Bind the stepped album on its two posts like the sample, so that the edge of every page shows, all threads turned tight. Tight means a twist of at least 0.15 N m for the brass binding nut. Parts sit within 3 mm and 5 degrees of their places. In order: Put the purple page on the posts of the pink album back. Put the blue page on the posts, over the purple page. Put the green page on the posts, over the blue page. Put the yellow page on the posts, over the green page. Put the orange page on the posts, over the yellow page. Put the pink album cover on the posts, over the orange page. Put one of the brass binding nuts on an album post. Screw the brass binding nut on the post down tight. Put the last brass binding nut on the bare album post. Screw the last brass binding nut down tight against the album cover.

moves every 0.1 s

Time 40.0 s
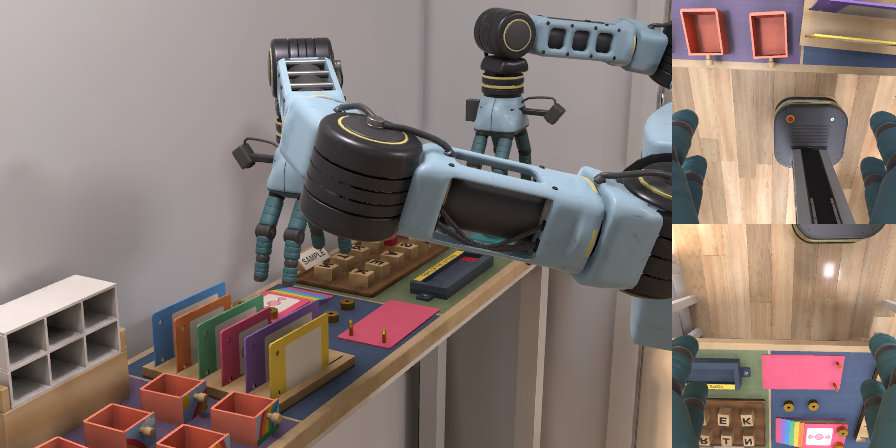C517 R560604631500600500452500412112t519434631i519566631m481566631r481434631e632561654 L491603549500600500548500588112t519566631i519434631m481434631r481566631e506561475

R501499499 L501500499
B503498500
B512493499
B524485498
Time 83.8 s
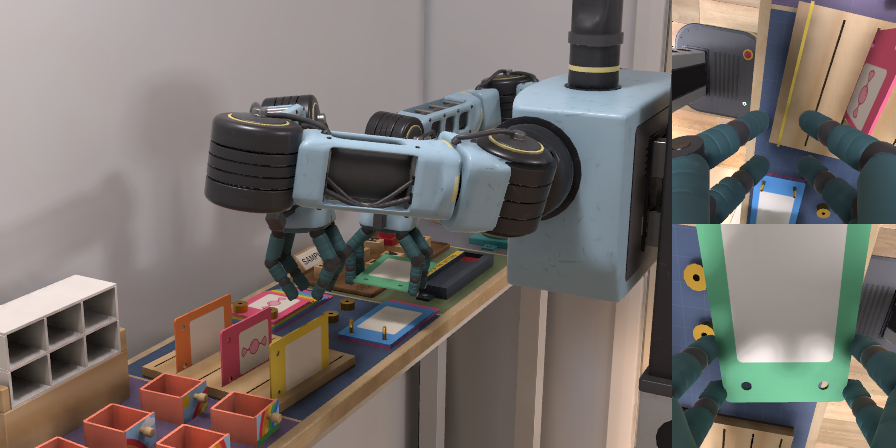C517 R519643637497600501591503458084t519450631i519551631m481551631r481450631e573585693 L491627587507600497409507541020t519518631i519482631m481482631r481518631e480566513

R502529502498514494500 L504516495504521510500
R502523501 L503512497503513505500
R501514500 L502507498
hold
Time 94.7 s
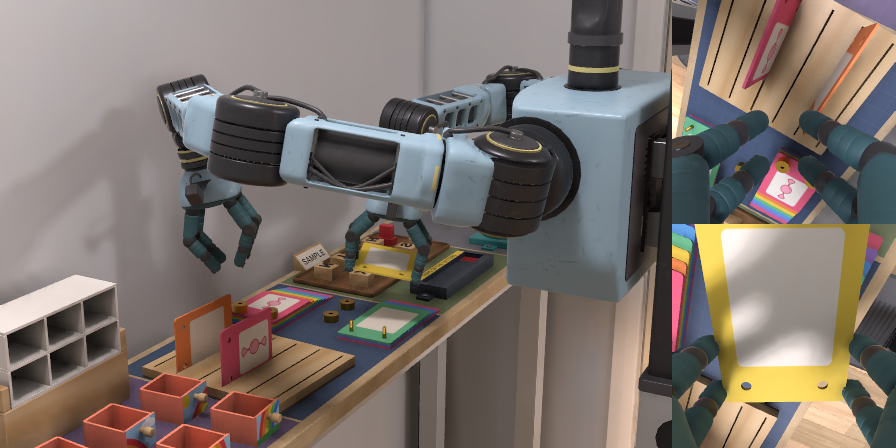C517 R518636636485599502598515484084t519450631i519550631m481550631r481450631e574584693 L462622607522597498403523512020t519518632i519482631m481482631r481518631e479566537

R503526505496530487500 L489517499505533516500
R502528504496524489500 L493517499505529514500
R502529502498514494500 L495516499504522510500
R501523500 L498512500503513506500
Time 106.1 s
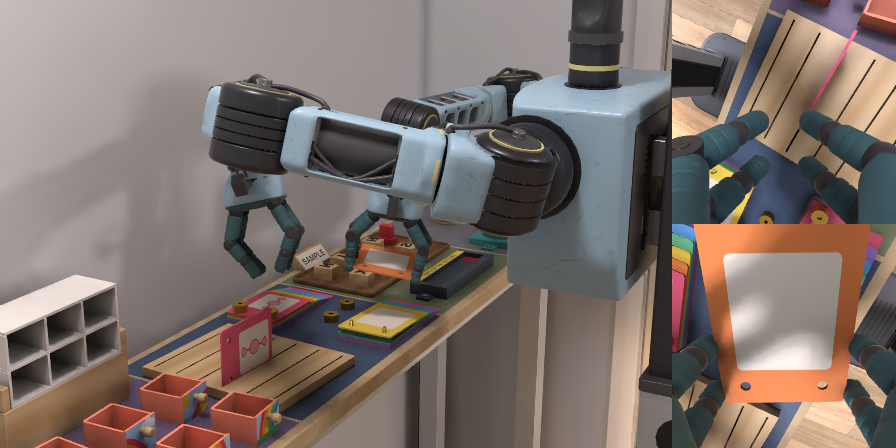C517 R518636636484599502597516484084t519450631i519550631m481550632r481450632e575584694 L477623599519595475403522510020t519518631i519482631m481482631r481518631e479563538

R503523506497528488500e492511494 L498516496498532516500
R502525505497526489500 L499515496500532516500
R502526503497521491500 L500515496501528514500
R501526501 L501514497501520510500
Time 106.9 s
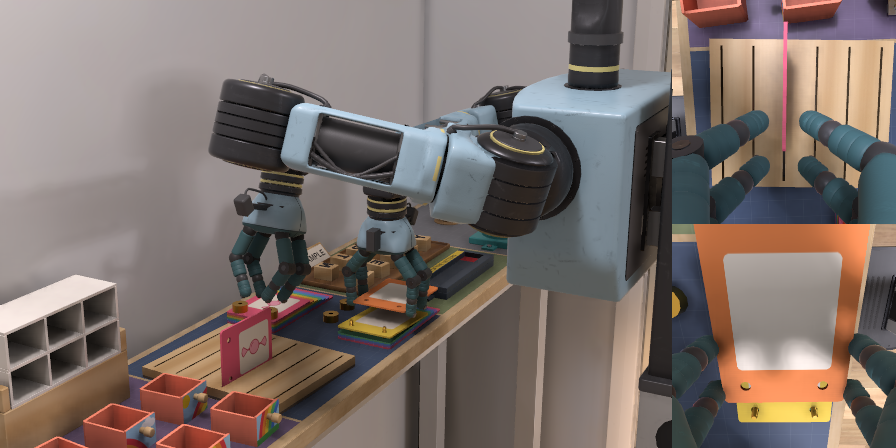C517 R519651638500600500587500450084t519450631i519550631m481550632r481450632e573591691 L475632598484595474416500555020t519518631i519482631m481482631r481518631e480562538

hold
hold
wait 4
R496499492 L499507497500501501500
R492500485 L498515495501501502500
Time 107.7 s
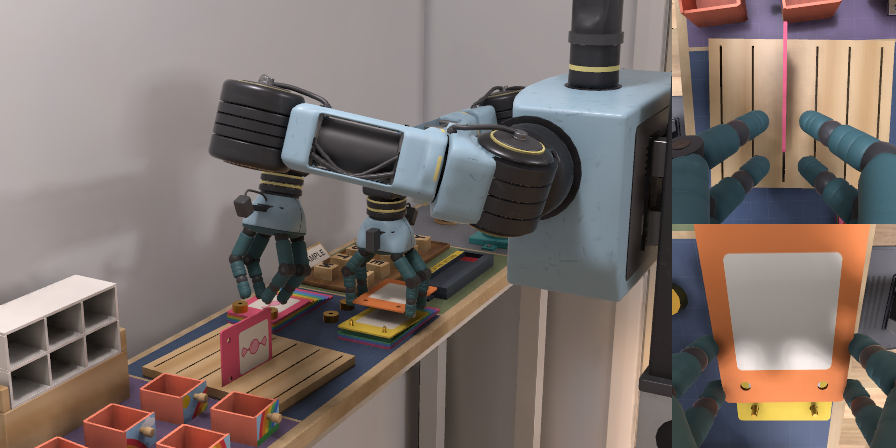C517 R519651637500600500587500450084t519450631i519550631m481550632r481450632e572591691 L475632598483595474416500555020t519518631i519482631m481482631r481518631e479562537

R489501478 L497520493
R488502477 L497520493t500496500i500504500m500504500r500496500
R490503479 L498516494t500492497i500512496m500512496r500488496
R492503483 L499512496t500496500i500504500m500504500r500496500
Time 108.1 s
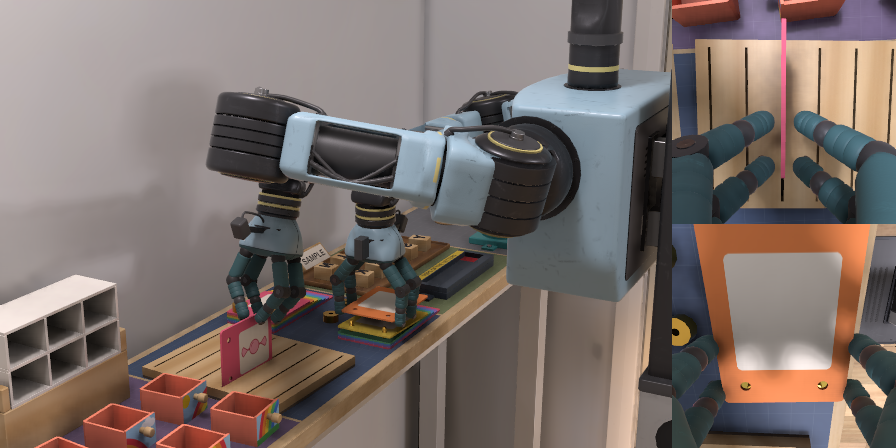C517 R514651630501600501587500450084t519450631i519550631m481550632r481450632e565592686 L474639596482595475417499555012t519514631i519486630m481486630r481515630e479565536

R495504489 L500507497t500496501i500503501m500503501r500497501
R498504494 Li500501502m500501502r500499502
R500505498 Lt500496500i500503501m500503501r500497501
R501506499 Lt500494500i500504500m500505500r500495500
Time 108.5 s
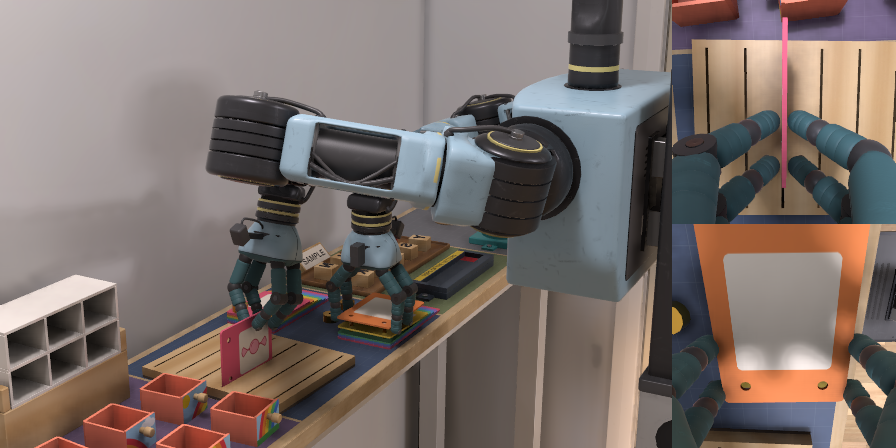C517 R513653627500600500587500450084t519450631i519550631m481550632r481450632e563593684 L473641595482595475417499555003t519509631i519490631m481490631r481510631e479566536

R501506500 Li500505500m500505500r500495500
R501505500 Lt500498500i500505500m500505500r500495500
Lt500492496i500512495m500512495r500489495
Lt500480487i500529480m500529480r500472481
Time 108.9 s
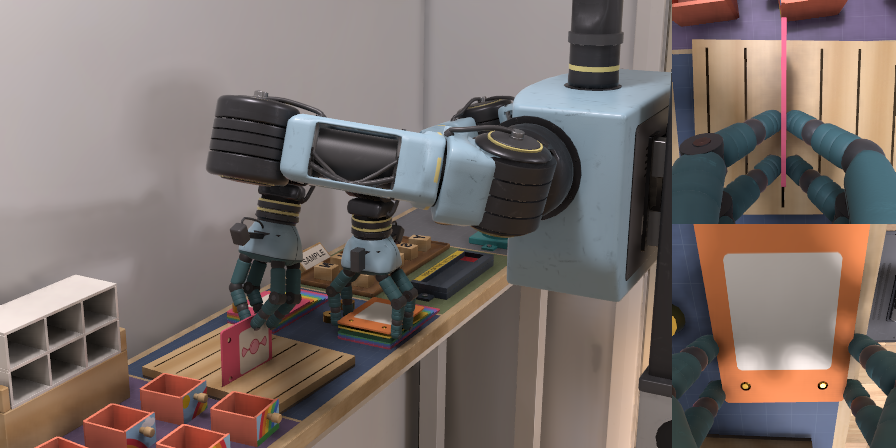C517 R513655627500600500587500450084t519450631i519550631m481550632r481450632e563594684 L473641595482595475417499555000t519506631i519493631m481493631r481506631e479566536

Lt500470478i500541464m500541463r500459464
Lt500469477i500542461m500542460r500459461
Lt500470478m500542461r500459462
L501497500
R501502500 L501490500
R501504500500500499500 L501479500
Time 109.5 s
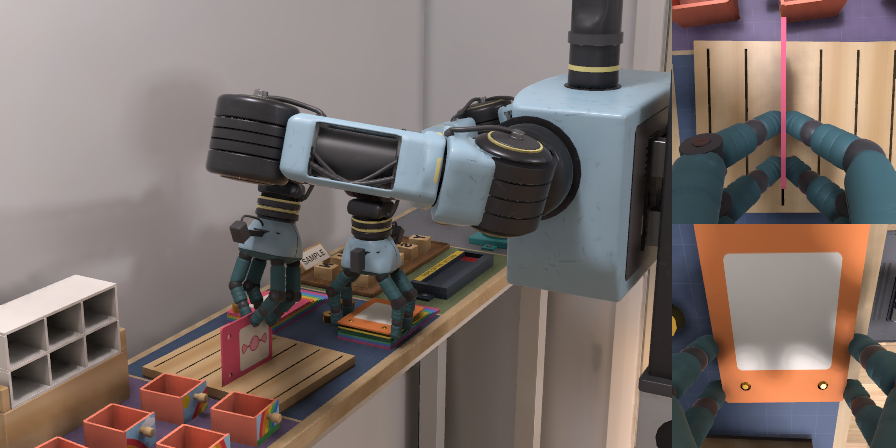C517 R513655627500600500587500450084t519450631i519550631m481550632r481450632e563594684 L473639595482595475417499555000t519505630i519494631m481494631r481506630e479566536

R501507500 L501466500
R501507500t500512500i500482500m500482500r500517500 L501456500
R501505500t500504501i500494501m500494501r500506501 L502450501
Rt500499500i500501500m500501500r500499500 L503449502499499500500
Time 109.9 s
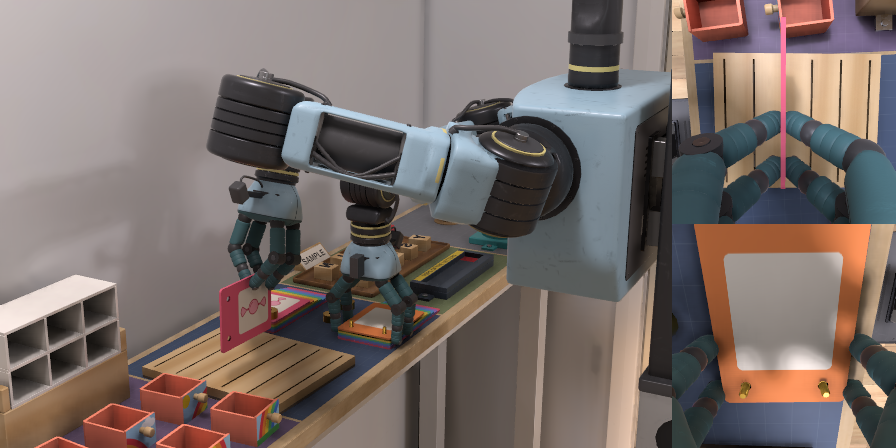C517 R513657627501600500587499450086t519449631i519551631m481551632r481449632e563595684 L474624595482595475417498555000t519505630i519493631m481494631r481506630e480560534

R501501500t500497500i500503500m500503500r500497500 L504455503498495498500
Rt500496500i500504500m500504500r500496500 L504463505498490496500
R501499500 L504473505497484493500e504491514
R501495500t500494500i500505500m500505500r500494500 L503481505496479490500e504494516
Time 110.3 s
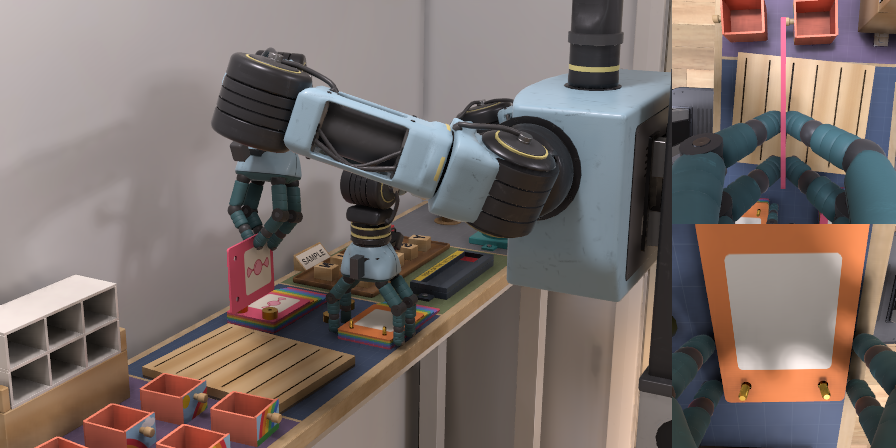C517 R513658627501600500587499450093t519445631i519555631m481555632r481446632e563595684 L475613597488595472412503547000t519505630i519493631m481494631r481506630e481555536

R501485500i500505500 L504488505496476488500e505492516
R501474499500499501500m500503500 L504492505497474488500e503497514
R501465499502491504500m500502500 L505493506498474488500e502500510
R501461498503482508500 L505495506499474488500
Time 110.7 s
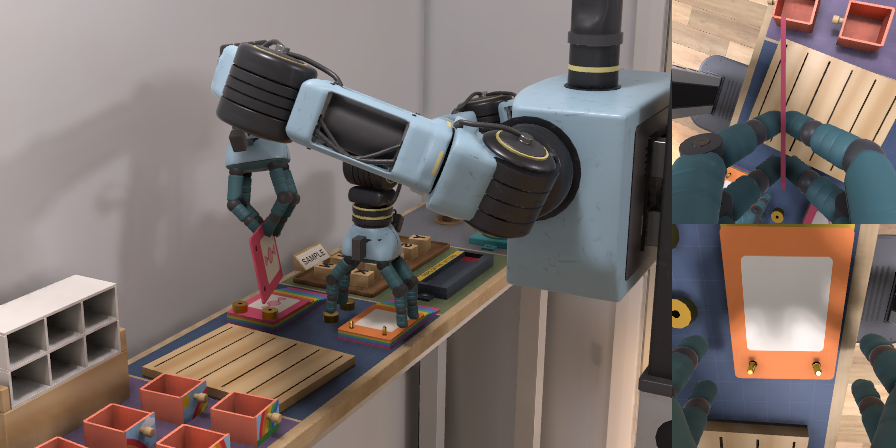C517 R513650627500600501588501452102t519441631i519559631m481559631r481441632e563592685 L476609599511594468403518518000t519505630i519493631m481494631r481506630e482554540

R501461498504474511500 L506497506500475487500
R501462498504469513500 L506499506501475487500
R501463498503467514500 L507501507502474487500
R501464498502467514500 L508502508503474488500
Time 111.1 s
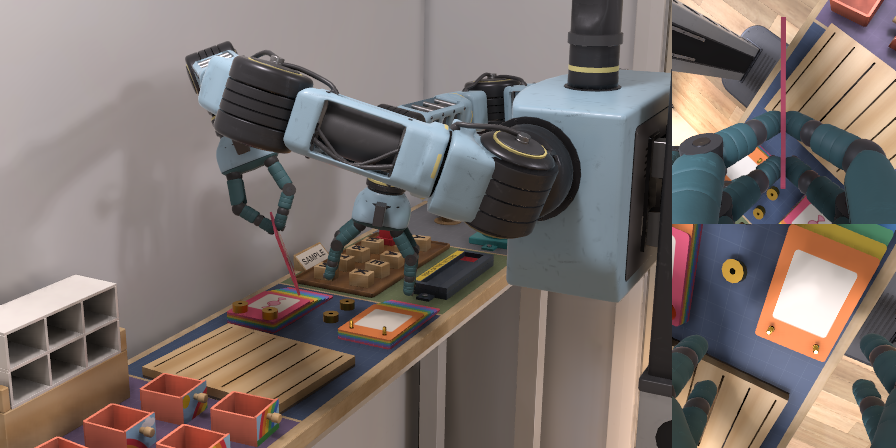C517 R513635627482598502598518490103t519441631i519560631m481560631r481441632e565586688 L479609602537590477407535485000t519505630i519493631m481494631r481506630e481557541

R500465498500467514500 L509504508504474488500
R500466498499467515500 L509505508504474488500
R499468497497467515500 L510506508505475488500
R499470497496467514500e528494516 L510507508506475489500
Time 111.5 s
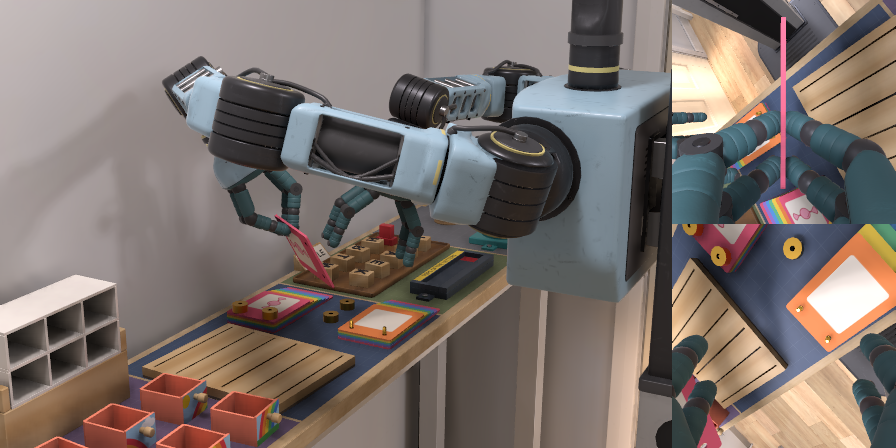C517 R512625626468594492591533523103t519441631i519560631m481560631r481441632e573582693 L482610605552585493420547463000t519505630i519493631m481494631r481506630e480561536

R498473497494467513500e528498514 L511508509507474489500
R498476496493467513500e529501513 L511509509508474489500
R497479496491467512500 L511510509508474489500e498515470
R497483496490466512500 L511510508509474490500t500471479i500541461e499515469
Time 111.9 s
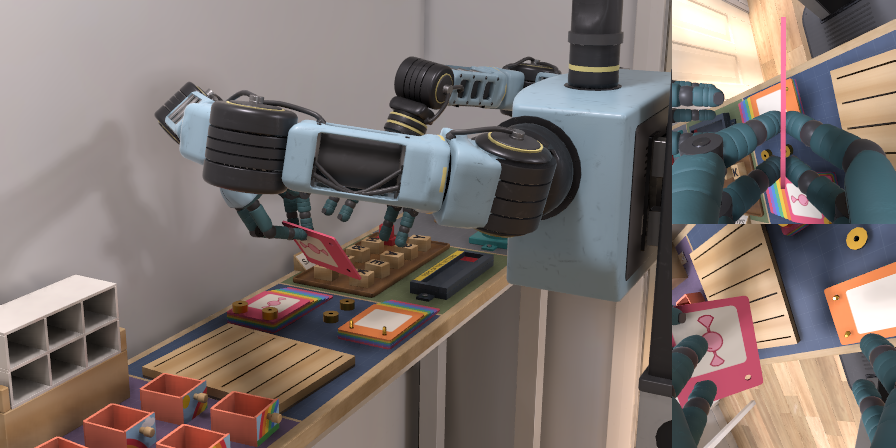C517 R511616624461587470570549553103t519441631i519560631m481560631r481441632e582581697 L486613609561577518441560446000t519505630i519493631m481494631r481506630e478566527

R496488496489466511500 L511510508509474491500
R496492495488468509500 L510508507510475492500
R496496495490473507500 L509507505509479494500
R497500495492480505500 L507505504507485496500
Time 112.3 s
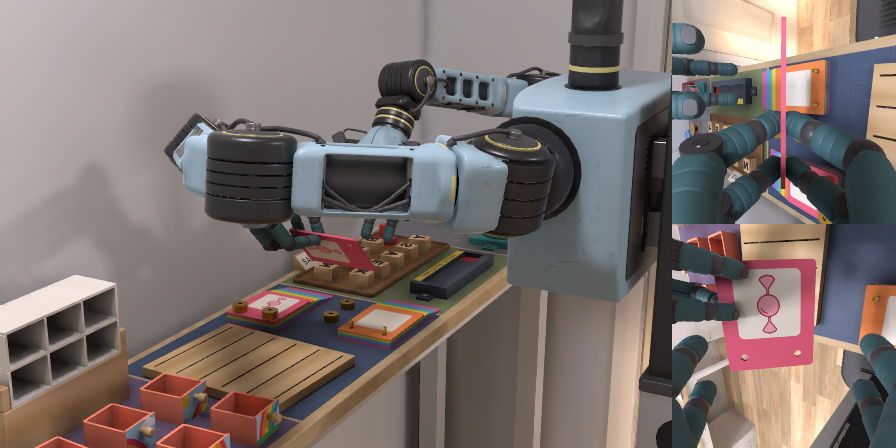C517 R509613622469577444538564567103t519441631i519560631m481560631r481441632e586586698 L489617612559567546467572439000t519505630i519494630m481494631r481506630e479571515

L504503502504491498500
L502501501502496499500
R501500499499499501500
hold
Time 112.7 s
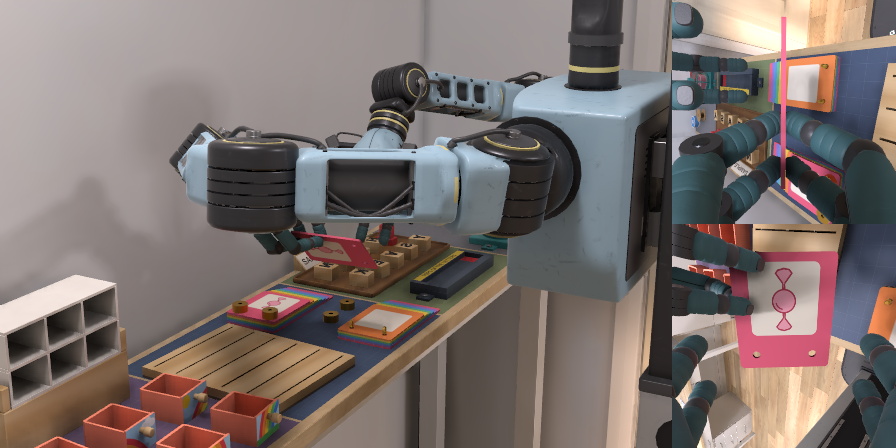C517 R509613621471574439532567567103t519441631i519560631m481560631r481441632e586588697 L490617613557564551471574439000t519505630i519494630m481494631r481506630e480572512

L502499499
hold
hold
R499509493499500500500
R497517487498500500500
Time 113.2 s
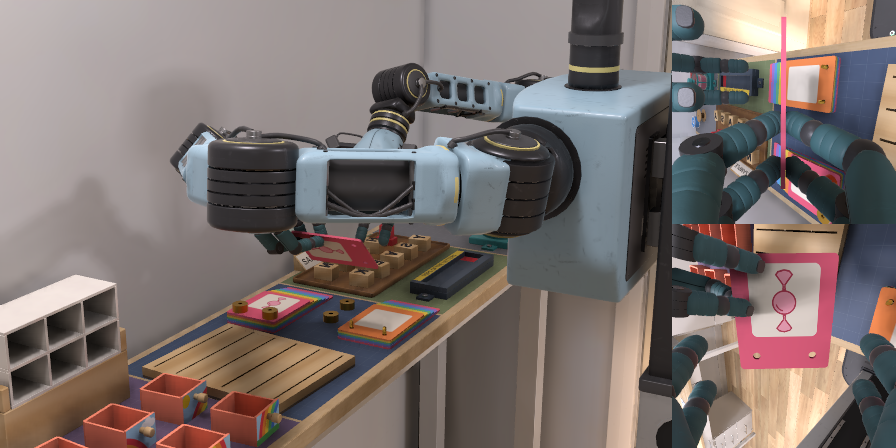C517 R509614621471574439532567567103t519441631i519560631m481560631r481441632e586588697 L490617613557564551471574439000t519505630i519494630m481494631r481506630e480572512

R495523482
R494523482t500501500
R495517484t500505501i500494501m500494501r500506501
R497512489t500502500i500498500m500497500r500502500
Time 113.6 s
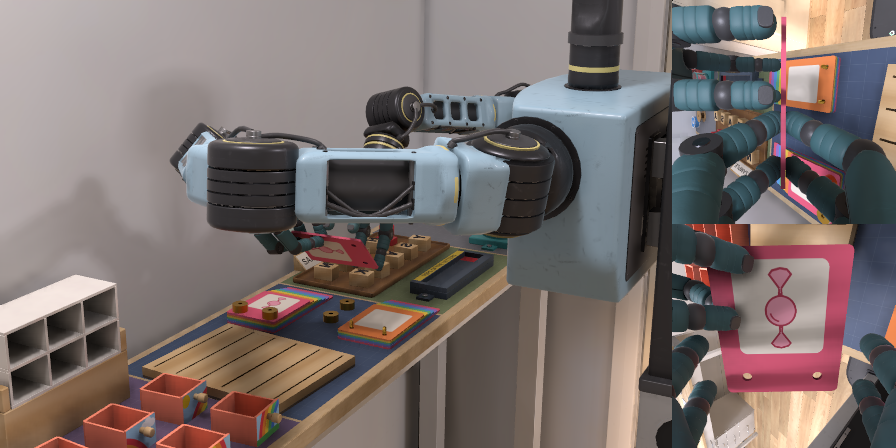C517 R506621615472573438532568566100t519442631i519559632m481559632r481442632e582592695 L490617613557564551471574439000t519505630i519494630m481494631r481506630e480572512

Rt500505501i500492501m500492501r500508501
R500502498t500499499i500501499m500501499r500498499
Ri500501499m500502499r500498499
Rt500503499i500498499m500498499r500502499
Rt500505500
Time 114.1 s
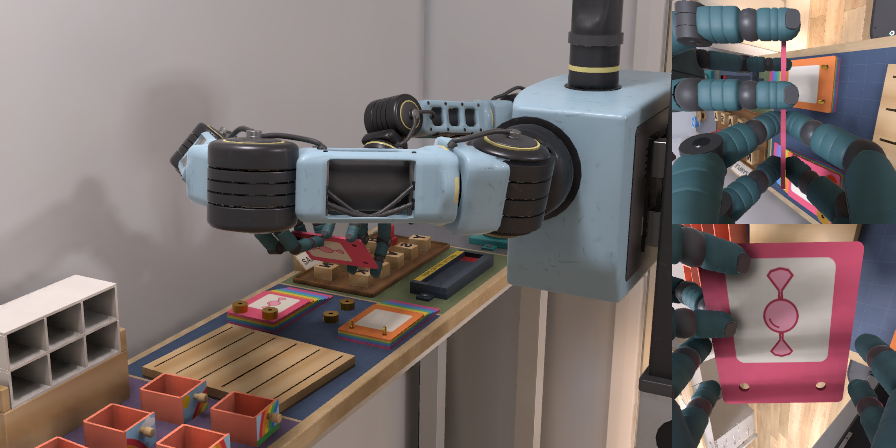C517 R506623613471573438532568566096t519444631i519556631m481556631r481444631e581593695 L490617613557564551471574439000t519505630i519494630m481494631r481506630e480572512

Rt500506500i500495500m500495500r500504500
Rt500501500i500495500m500495500r500504500
Rr500505500
Rt500507501i500492501m500492501r500508501
Rt500514501i500484501m500484501r500516501 Lt500472480i500542460m500542460
Rt500519500i500476500m500476500r500525500
hold
Rm500476500r500523500
Rt500516501i500476500
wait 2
Lt500484492i500525484m500525484r500476485
Lt500499500i500500499m500499500r500499500
Lt500502500i500498500m500498500r500502500
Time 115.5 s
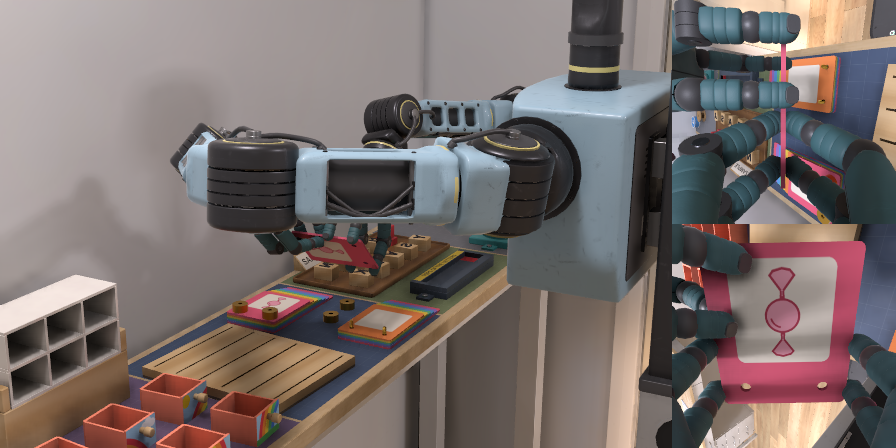C517 R506623613471573438532568566084t519450631i519550631m481550631r481450631e581593695 L490617613557564551471574439000t519506631i519492631m481493631r481506631e480572512

Lt500504500i500497500m500496500r500504500
Lt500510500i500491500m500491500r500510500
Lt500511500i500490500m500491500r500511500
Lt500507500i500493500r500508500
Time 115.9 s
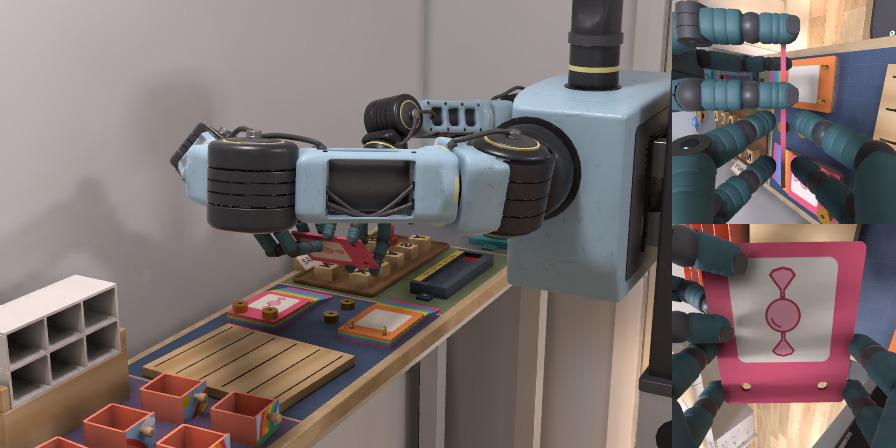C517 R506623613471573438532568566084t519450631i519550631m481550631r481450631e581593695 L490617613557564551471574439015t519515631i519485631m481485631r481515631e480572512

Lm500497500r500503500
hold
hold
L499497498t500502500i500498500m500498500r500502500
L495494495
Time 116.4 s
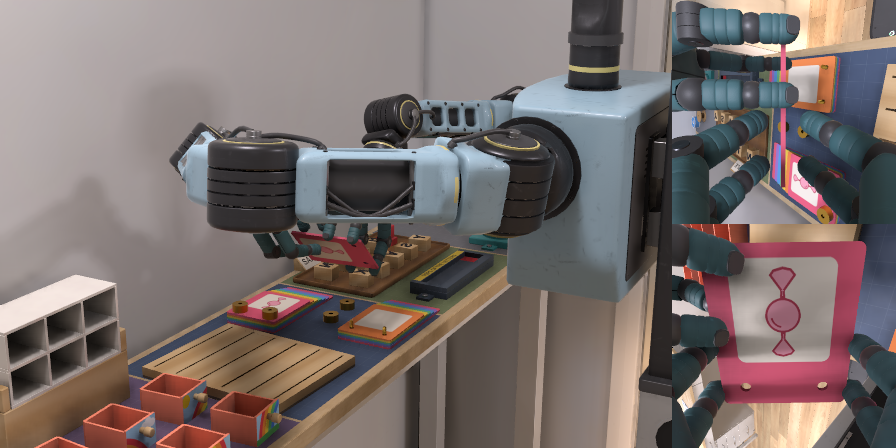C517 R506623613471573438532568566084t519450631i519550631m481550631r481450631e581593695 L489617612557564551471574439022t519519631i519481631m481481631r481519631e480572512

R503499502501502500500 L490487490t500505500i500496500m500495500r500505500
R505499506503507499500 L484481485
R509500512506515497500 L485480484499502501500t500505500i500495500m500495500r500505500
R512501516509523494500 L491486487497504504500
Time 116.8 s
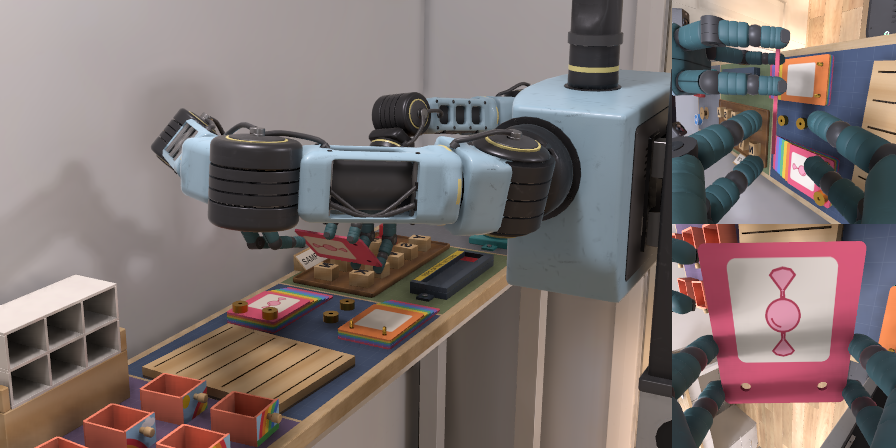C517 R507623616467576445540565565084t519450631i519550631m481550631r481450631e583591696 L484611608557565550470573439031t519524631i519477631m481476631r481524631e481571509

R513503519511529492500 L499492490495508509500
R513504520511532491500 L503497490493512513500
R513506521510533489500e497484501 L505499488492514515500
R513507520509533488500e493488499 L506501487491515517500
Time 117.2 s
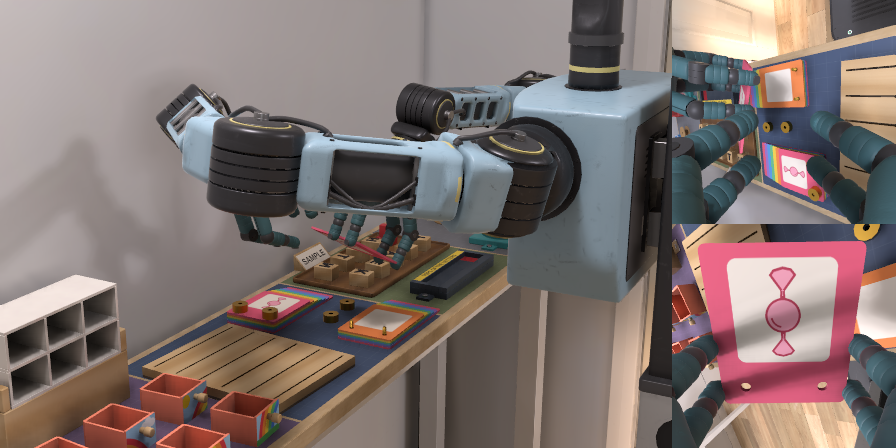C517 R511625624460586469569551551084t519450631i519550631m481550631r481450631e585587697 L485610604553577537452563439034t519525631i519475631m481475631r481525631e481567511

R512509520508533487500e489491497 L506502486492516518500
R512511519507533486500e486494495 L507504485492516518500
R511514517506533485500 L506507485493516518500
R510516516505533485500 L507509486494515518500
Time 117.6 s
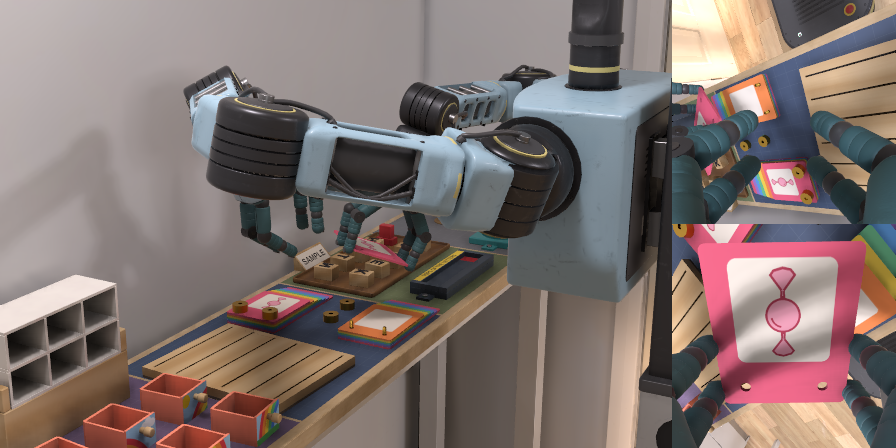C517 R515628630466593488589536526084t519450631i519550631m481550631r481450631e581584696 L486612599542588523431547444034t519525631i519475631m481475631r481525631e481563512

R508518514503533485500 L506512486495515519500
R507519512501533485500 L506516486496516519500
R506521510500532484500 L506519487497516519500
R505523508498532484500 L506522489498516519500
